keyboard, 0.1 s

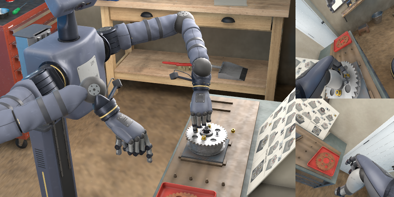R -66 724 1004, 0 100 0, 91 0 -42, 56, tips 15 -1 125, 15 95 126, 6 44 74, -10 40 65, -22 39 59. L 144 861 1347, -1 100 0, 12 0 99, 0, tips 15 -36 124, 17 -57 125, 6 -44 71, -10 -40 63, -21 -39 57. Base. Camera 1826, -2 48 88, 100 4 0

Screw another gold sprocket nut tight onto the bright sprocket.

L> e4 little 0 -1 -1
